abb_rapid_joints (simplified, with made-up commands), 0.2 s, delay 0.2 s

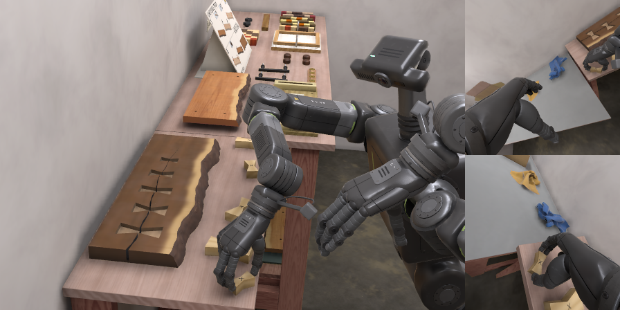R joints 117 -6 -94 89 -109 67 -114, 461 213 29, -1 0 -100, 80 60 -1, 50, tips 15 15 124, 24 79 125, 7 79 125, -10 40 66, -22 39 60. L joints 58 113 5 105 116 -97 16, 308 447 290, 0 0 -100, -100 0 0, 96, tips 15 12 123, 21 -106 124, 4 -106 125, -13 -107 122, -28 -104 102. Torso joints 145. Base. Camera 548 1131 779, -6 -89 -46, -100 5 3
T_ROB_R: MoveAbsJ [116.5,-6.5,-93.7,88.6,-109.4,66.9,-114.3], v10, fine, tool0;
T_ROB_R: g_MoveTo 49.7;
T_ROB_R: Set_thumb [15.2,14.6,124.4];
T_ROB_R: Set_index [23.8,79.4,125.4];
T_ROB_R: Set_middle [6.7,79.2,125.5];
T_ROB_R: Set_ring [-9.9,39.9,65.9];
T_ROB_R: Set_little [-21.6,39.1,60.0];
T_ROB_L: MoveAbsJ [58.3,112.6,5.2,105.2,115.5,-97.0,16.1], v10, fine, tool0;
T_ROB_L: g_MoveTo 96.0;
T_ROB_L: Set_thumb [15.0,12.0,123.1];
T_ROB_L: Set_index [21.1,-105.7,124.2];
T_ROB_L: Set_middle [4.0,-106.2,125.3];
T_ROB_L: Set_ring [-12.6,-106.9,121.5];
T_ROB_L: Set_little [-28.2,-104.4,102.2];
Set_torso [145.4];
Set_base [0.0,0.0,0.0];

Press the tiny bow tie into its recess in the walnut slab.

T_ROB_R: MoveAbsJ [116.3,-6.5,-94.1,88.8,-110.0,66.7,-113.8], v10, fine, tool0;
T_ROB_R: g_MoveTo 28.8;
T_ROB_R: Set_thumb [19.0,58.3,109.9];
T_ROB_R: Set_index [21.6,57.0,120.5];
T_ROB_R: Set_middle [5.4,57.7,118.4];
T_ROB_R: Set_ring [-9.9,39.9,62.9];
T_ROB_R: Set_little [-20.6,39.1,57.0];
Set_base [-0.1,-0.2,0.0];
